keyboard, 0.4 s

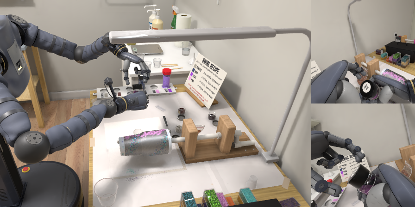R -45 620 991, 11 43 90, 97 -24 0, 0, tips 16 41 120, 21 49 123, 5 43 121, -13 48 122, -29 52 109. L -65 544 980, 13 83 -54, -95 26 18, 63, tips 15 -8 124, 24 -86 126, 6 -86 126, -10 -40 66, -22 -39 59. Base. Camera 811, 2 56 83, 100 -3 0

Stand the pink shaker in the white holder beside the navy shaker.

R> w1 i1 q1 l1 thumb -1 -5 4 index 0 3 1 little -1 0 0 L> d1 f9 s5 x1
